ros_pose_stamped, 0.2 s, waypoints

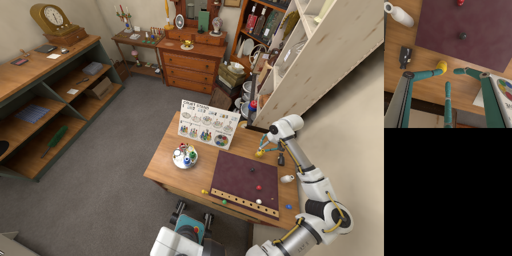R 697 -286 930, 0 1 -100, 16 99 1, 34, tips 0 -23 199, 20 12 199, -21 12 200. Base. Camera 196 18 1726, 51 21 -84, 37 -93 -1
pose: {position: {x: 0.6966, y: -0.2863, z: 0.9304}, orientation: {x: -0.081, y: -0.997, z: -0.005, w: 0.002}}
gripper: {position: 0.0344}
thumb: {thumb_x: 0.0000, thumb_y: -0.0233, thumb_z: 0.1993}
index: {index_x: 0.0205, index_y: 0.0116, index_z: 0.1991}
middle: {middle_x: -0.0208, middle_y: 0.0120, middle_z: 0.1997}
base: {forward: 0.0000, left: 0.0000, turn_left: 0.000}

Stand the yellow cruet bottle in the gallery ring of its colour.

pose: {position: {x: 0.7058, y: -0.3060, z: 0.9103}, orientation: {x: -0.053, y: -0.999, z: -0.002, w: 0.000}}
gripper: {position: 0.0343}
thumb: {thumb_x: 0.0000, thumb_y: -0.0230, thumb_z: 0.1988}
index: {index_x: 0.0208, index_y: 0.0117, index_z: 0.1992}
middle: {middle_x: -0.0208, middle_y: 0.0118, middle_z: 0.1996}
base: {forward: 0.0001, left: 0.0000, turn_left: 0.000}
